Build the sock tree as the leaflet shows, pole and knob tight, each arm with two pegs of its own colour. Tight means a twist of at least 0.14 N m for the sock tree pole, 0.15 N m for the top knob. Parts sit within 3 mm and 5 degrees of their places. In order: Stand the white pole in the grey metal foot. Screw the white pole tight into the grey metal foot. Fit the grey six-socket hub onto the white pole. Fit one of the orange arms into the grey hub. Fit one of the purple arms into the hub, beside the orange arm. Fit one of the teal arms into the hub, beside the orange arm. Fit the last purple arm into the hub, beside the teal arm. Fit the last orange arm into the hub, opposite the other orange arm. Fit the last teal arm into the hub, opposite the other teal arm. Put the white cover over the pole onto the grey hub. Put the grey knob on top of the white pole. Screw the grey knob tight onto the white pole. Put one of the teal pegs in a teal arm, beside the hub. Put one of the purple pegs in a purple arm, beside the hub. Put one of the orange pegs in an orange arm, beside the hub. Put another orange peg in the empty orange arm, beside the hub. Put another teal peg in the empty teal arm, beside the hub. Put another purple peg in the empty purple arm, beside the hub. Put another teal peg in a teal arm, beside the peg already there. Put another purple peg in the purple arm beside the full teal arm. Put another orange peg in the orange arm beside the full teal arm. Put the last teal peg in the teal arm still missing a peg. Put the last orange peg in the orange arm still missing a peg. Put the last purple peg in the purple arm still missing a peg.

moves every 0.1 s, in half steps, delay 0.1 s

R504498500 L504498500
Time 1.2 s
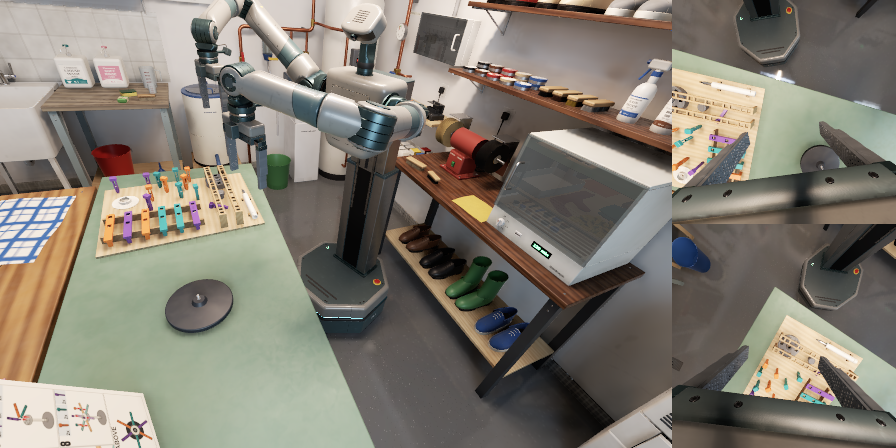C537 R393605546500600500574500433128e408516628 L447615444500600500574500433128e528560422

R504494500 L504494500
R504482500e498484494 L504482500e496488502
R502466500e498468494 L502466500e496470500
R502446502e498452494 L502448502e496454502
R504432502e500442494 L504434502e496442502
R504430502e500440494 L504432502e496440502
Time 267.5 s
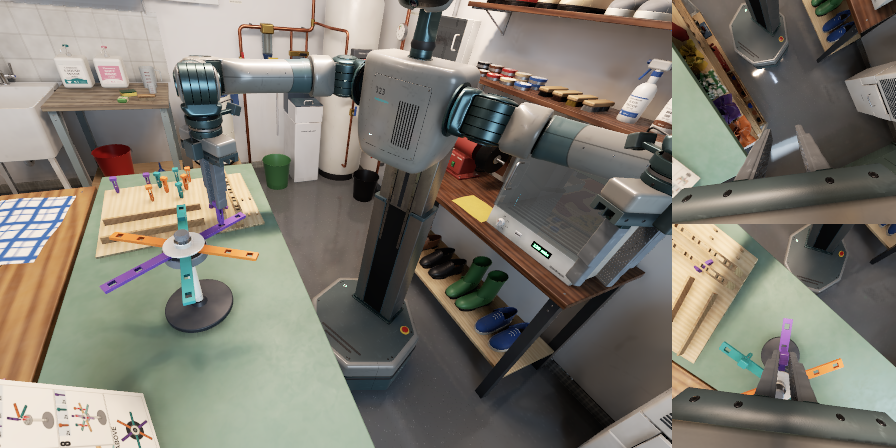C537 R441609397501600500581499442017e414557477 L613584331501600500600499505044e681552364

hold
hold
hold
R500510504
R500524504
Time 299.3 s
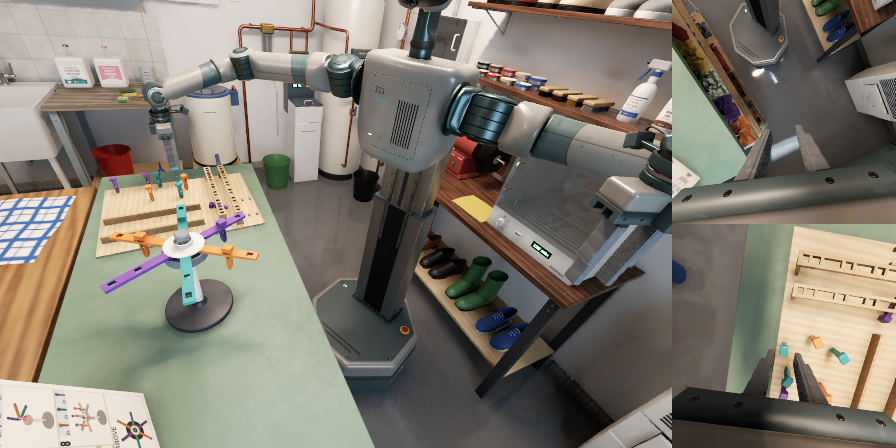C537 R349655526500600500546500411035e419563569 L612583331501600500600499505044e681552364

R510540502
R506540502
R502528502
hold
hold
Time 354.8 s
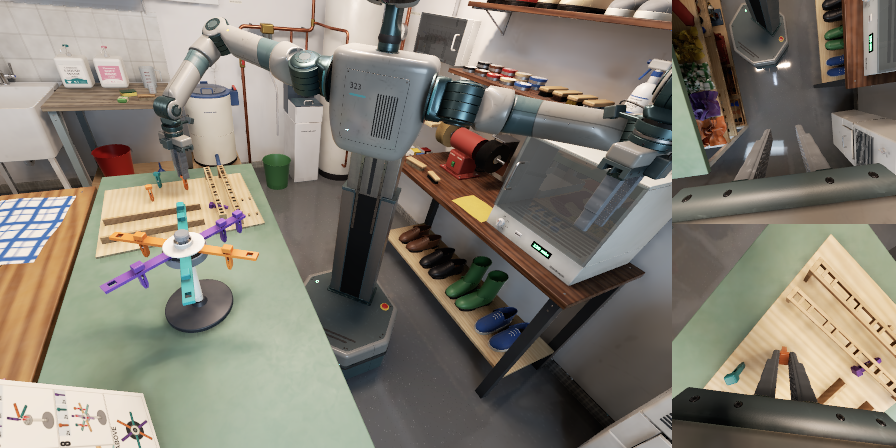C537 R363662515500600500586500450017e397544575 L640583371501600501592499540044e693552426

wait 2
R500472502
R500440502
R502402502500502500500e533480539
R504382492500504500500e531480535
R513392450500514500500e506492506
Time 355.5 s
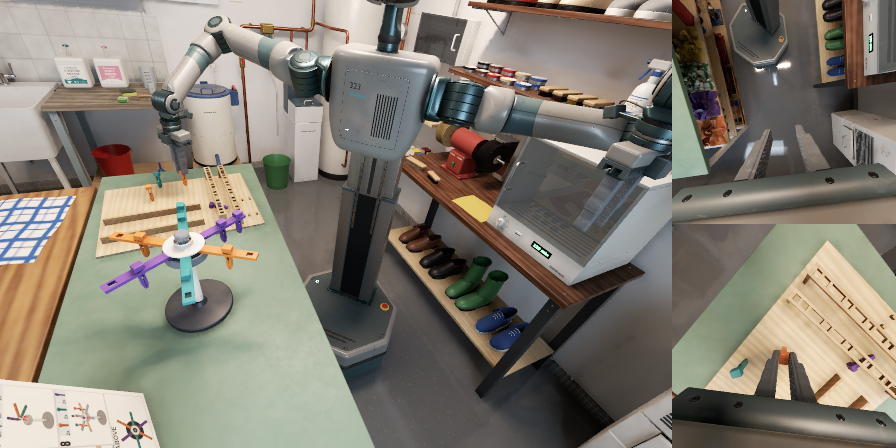C537 R363650515500600499586500449017e401541579 L640583371501600501592499540044e693552426

R521414403500526498500e473510467
R526436361500534498500e446528434
R529448341500538498500e433536412
R529450335500538500500e429546398
R531450337500538500500
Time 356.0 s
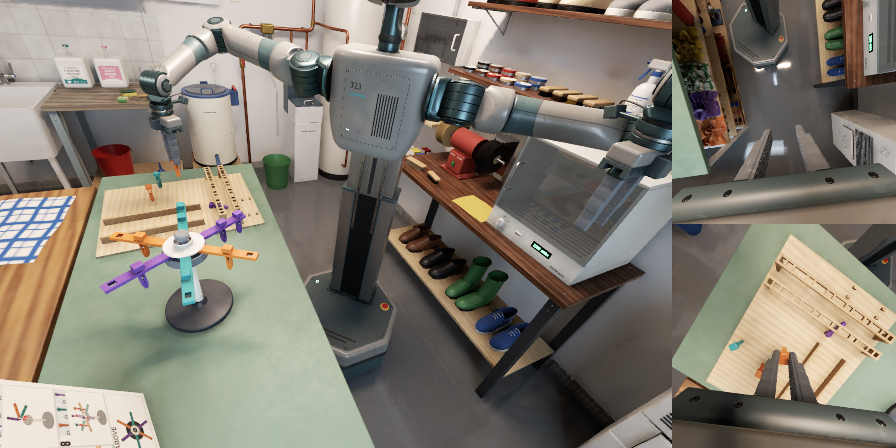C537 R368636490500600500573500432017e392545568 L640583371501600501592499540044e693552426

R531446339500538500500
R533448341500538500500
R533448339500540500500
R533448337498540500500
R531448337498538500500
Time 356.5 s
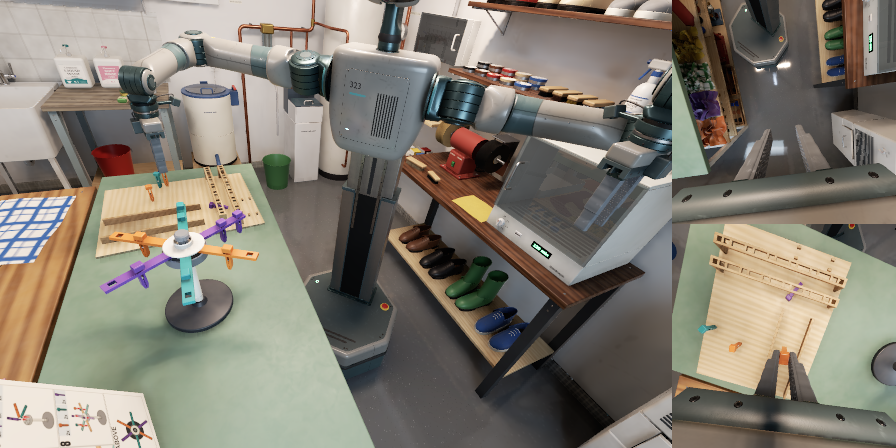C537 R374625457500600500552500415017e380554542 L640583371501600501592499540044e693552426

R531448339498538500500
R531448339500538500500
R533448339500538502500
R533448337500538502500e501510322
R533448339500538502500e511498328
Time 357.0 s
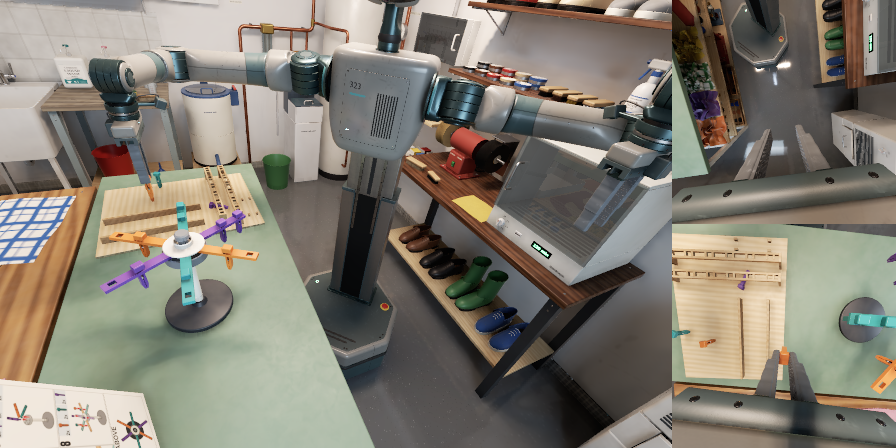C537 R379616427501600500530500405017e376560508 L640583371501600501592499540044e694552426

R531448339498540500500
R531448339498540502500
R531448341498538502500
R530454349498536502500
R525476379498530502500
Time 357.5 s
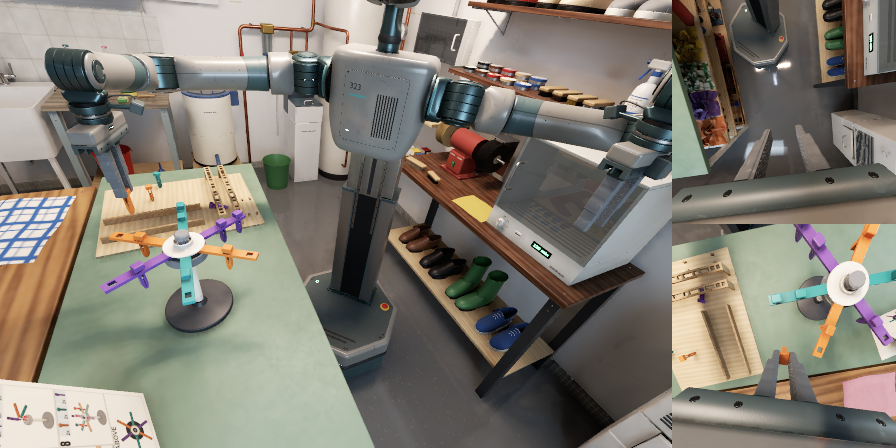C537 R386606391501600500501500400017e382557474 L640583371501600501592499540044e693552426

R518498417498524502500
R509508456
R502508484
hold
hold
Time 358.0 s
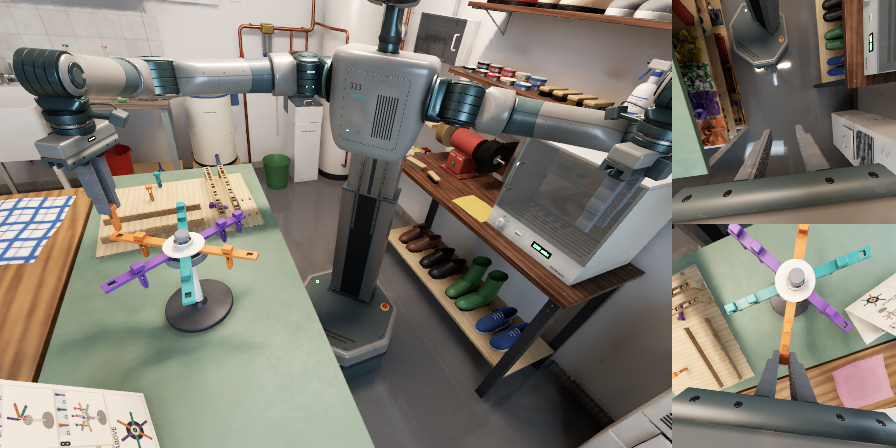C537 R388606380500600500490500401017e387557464 L641583371501600501592499540044e694552426

hold
hold
hold
hold
R498498506
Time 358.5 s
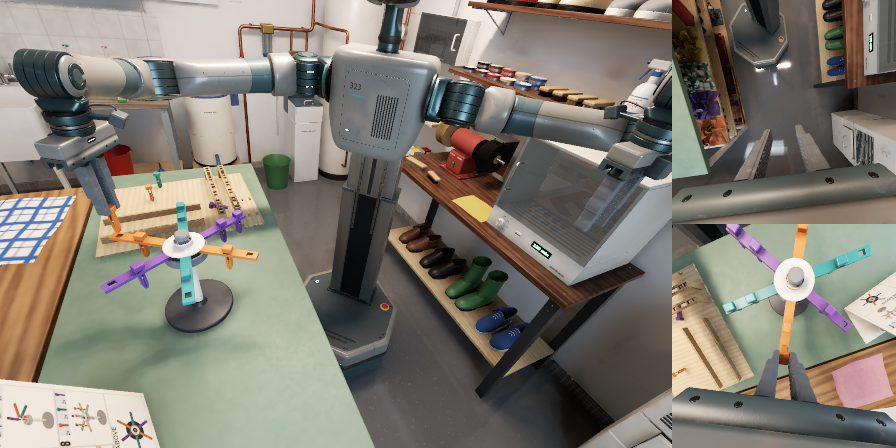C537 R388606380500600500490500400017e387557464 L641584371501600501592499540044e694552426

hold
hold
hold
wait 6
R498508502
R498520500
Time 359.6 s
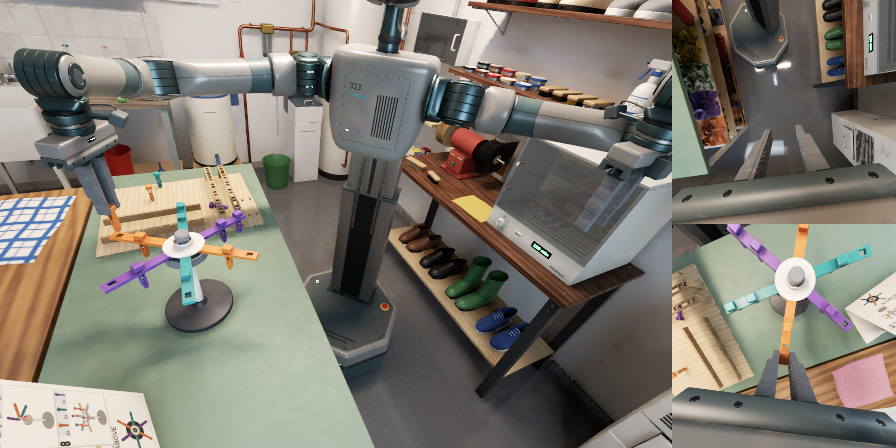C537 R388606380500600500490500400017e387557464 L641584371501600501592499540044e694552426

R498526500
R498524500
R498516502
hold
hold
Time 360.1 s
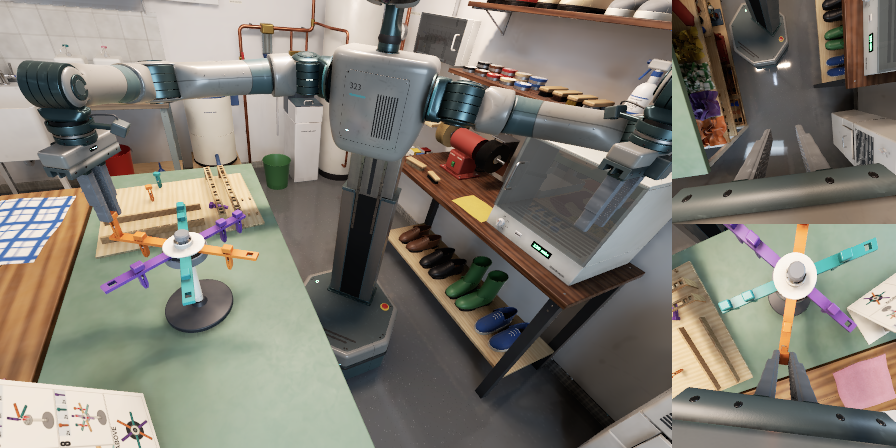C537 R388610380500600500490500400017e387559464 L641584371501600501592499540044e694552426

hold
hold
R500510502
R500522502e502506496
R500534504e500510502
R500538504
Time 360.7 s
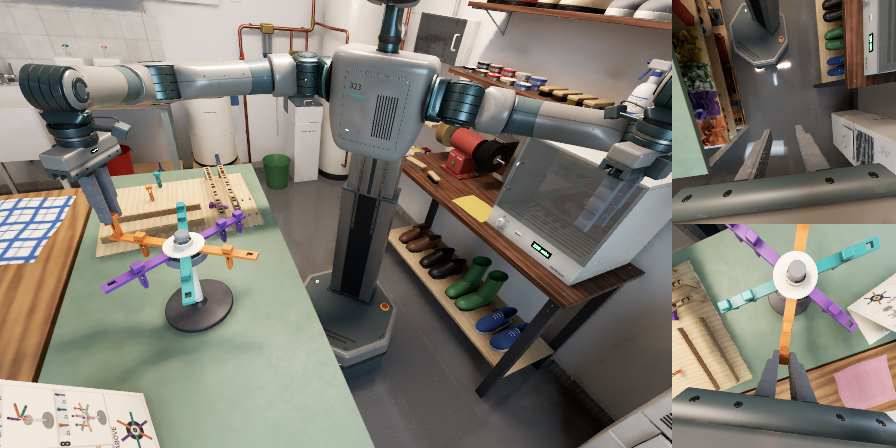C537 R388612380500600500490500400017e387560464 L641584371501600501592499540044e694552426

R500538504
R500538502
R500538502
R500536502
R500524504
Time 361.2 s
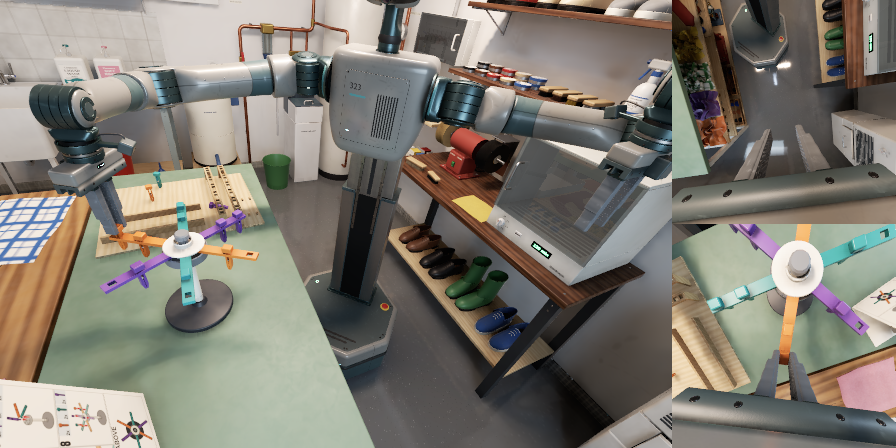C537 R388621380500600500490500400017e386564465 L641584371501600501592499540044e694552426

hold
hold
hold
R500500502500500500515
hold
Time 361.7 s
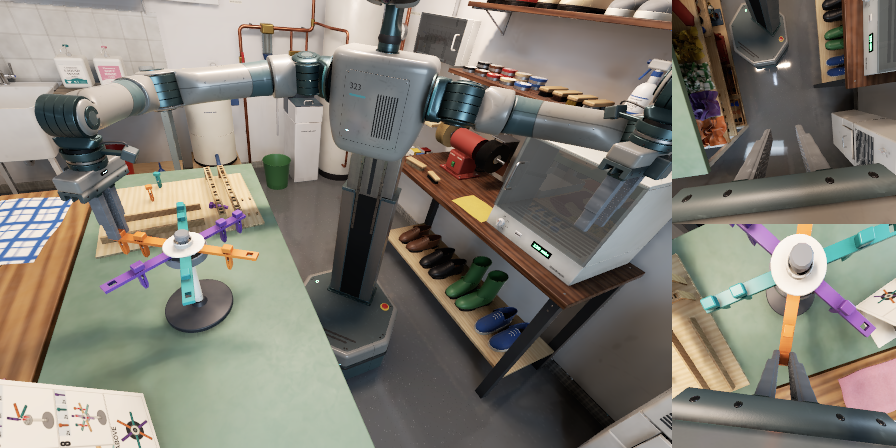C537 R388623380500600500490500400017e386565465 L641584371501600501592499540044e694552426

hold
hold
R500484504
R500458504
R493444522
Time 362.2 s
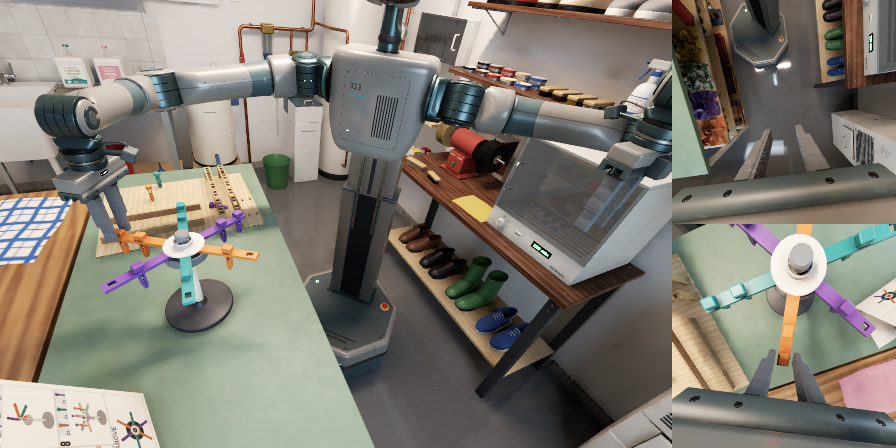C537 R388621380500600500490500400032e386564465 L641584371501600501592499540044e694552426

R480446555
R463472595
R452502627
R444526648e458508637
R442538656e464506647
